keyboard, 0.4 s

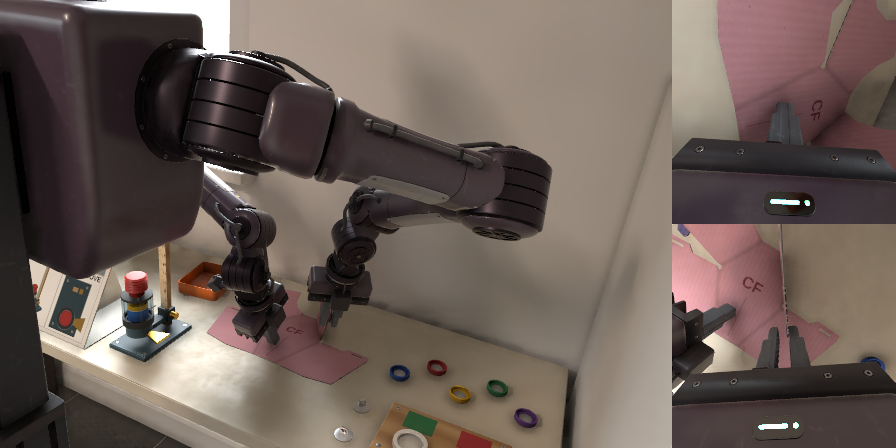R 34 559 881, -13 95 30, 99 9 13, 12. L -74 626 904, 22 89 39, 45 -45 78, 0. Base. Camera 641, 3 38 93, 100 -9 0

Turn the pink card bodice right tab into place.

R> d1 i1 q4 l2 x12
